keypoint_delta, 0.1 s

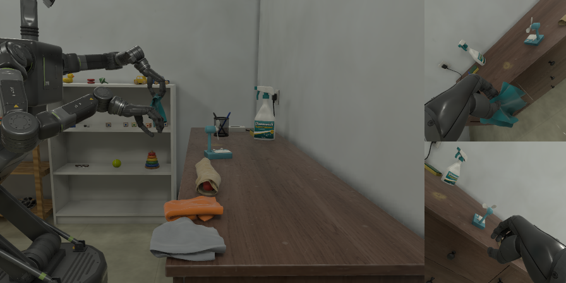R -209 201 1263, 49 87 3, 87 -49 5, 20, tips 15 29 125, 21 64 125, 4 65 125, -13 64 122, -28 67 109. L -266 95 1646, 0 100 0, -100 0 8, 0, tips 15 -42 122, 21 -56 125, 4 -56 125, -13 -52 121, -28 -53 110. Base. Camera 1108, 0 18 98, 100 -1 0

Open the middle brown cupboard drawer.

R500500501504497500496502500t500499500i500501500m500500500r500500500l500500500 L500500501t502485494i500509496m500505498r500500500l500500500
